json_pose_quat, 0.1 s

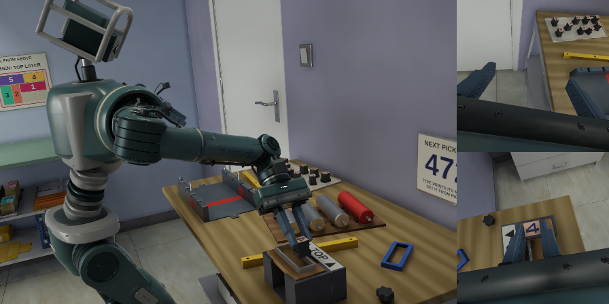R 187 -647 941, -17 -66 -73, -97 25 0, 23. L 473 303 1027, 66 -39 -64, -50 -86 0, 110. Base. Camera -352 -1215 1353, 54 80 -27, 81 -58 -10
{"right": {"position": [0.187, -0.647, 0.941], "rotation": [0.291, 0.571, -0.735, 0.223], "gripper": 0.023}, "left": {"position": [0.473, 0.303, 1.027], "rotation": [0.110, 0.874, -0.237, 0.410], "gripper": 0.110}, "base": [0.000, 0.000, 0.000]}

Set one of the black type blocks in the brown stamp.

{"right": {"position": [0.188, -0.648, 0.938], "gripper": 0.000}}
